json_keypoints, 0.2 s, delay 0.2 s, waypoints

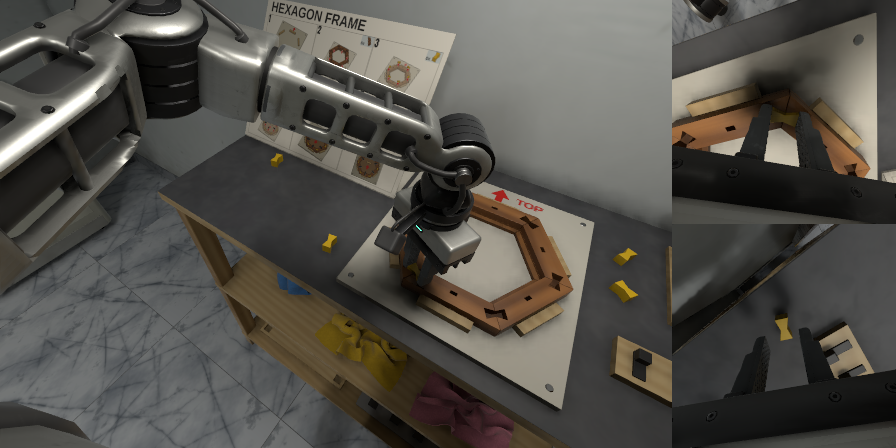R 277 -633 54, 0 0 -100, -74 68 0, 32. L 404 -35 47, 0 0 -100, 76 65 0, 27. Base. Camera 116 20 444, 65 16 -74, 25 -97 0
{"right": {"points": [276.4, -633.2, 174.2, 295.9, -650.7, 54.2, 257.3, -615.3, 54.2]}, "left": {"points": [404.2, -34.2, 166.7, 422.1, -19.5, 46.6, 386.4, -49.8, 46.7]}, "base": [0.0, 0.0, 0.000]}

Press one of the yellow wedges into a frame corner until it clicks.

{"right": {"points": [276.2, -632.1, 147.1, 295.4, -650.4, 27.1, 256.8, -614.9, 27.0]}, "left": {"points": [404.8, -34.2, 166.3, 412.3, -28.1, 46.3, 397.0, -41.0, 46.4]}}
